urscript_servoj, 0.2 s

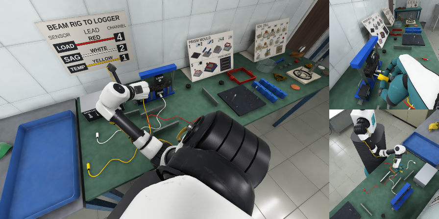R joints 15 5 106 -52 -103 115, 432 -409 232, 54 -39 -75, -55 -83 4, 2, tips 18 35 106, 18 58 108, 7 45 63, -10 43 56, -22 42 51. Torso joints 426. Base. Head -55 51. Camera 37 -66 703, 36 -51 -78, -82 -57 0
servoj([0.2694, 0.0804, 1.8568, -0.9056, -1.8053, 2.0095])
rq_move(251)
set_thumb([0.018, 0.035, 0.106])
set_index([0.018, 0.058, 0.108])
set_middle([0.007, 0.045, 0.063])
set_ring([-0.010, 0.043, 0.056])
set_little([-0.022, 0.042, 0.051])
set_torso([0.426])
set_base([0.000, 0.000, 0.0000])
set_head([-0.9588, 0.8911])

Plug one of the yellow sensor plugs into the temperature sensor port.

servoj([0.2394, 0.1033, 1.8427, -0.8474, -1.7859, 2.0568])
rq_move(255)
set_thumb([0.019, 0.039, 0.104])
set_index([0.019, 0.054, 0.106])
set_middle([0.006, 0.045, 0.063])
set_base([0.000, 0.000, 0.0001])
set_head([-0.9567, 0.8912])
